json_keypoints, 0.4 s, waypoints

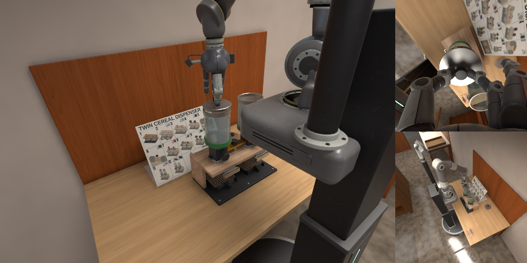R 354 89 420, 3 -2 -100, 86 -51 3, 20, tips 0 -23 175, 30 98 175, 0 21 177, -30 95 176. Base. Camera -226 524 678, 76 -44 -48, -54 -84 -8
{"arm": {"points": [351.2, 91.0, 539.5, 337.0, 99.2, 418.9, 371.7, 78.4, 420.2], "thumb": [0.0, -23.0, 175.2], "index": [30.3, 98.2, 175.3], "middle": [0.0, 20.7, 177.2], "ring": [-30.3, 94.8, 176.0]}, "base": [0.0, 0.0, 0.000]}

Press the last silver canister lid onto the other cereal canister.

{"arm": {"points": [350.4, 90.2, 527.5, 343.1, 95.4, 407.1, 365.6, 82.2, 408.0], "thumb": [0.0, 4.1, 163.0], "index": [30.3, 98.3, 175.3], "middle": [0.0, -20.1, 155.2], "ring": [-30.3, 94.6, 176.1]}, "base": [0.6, 0.0, 0.000]}
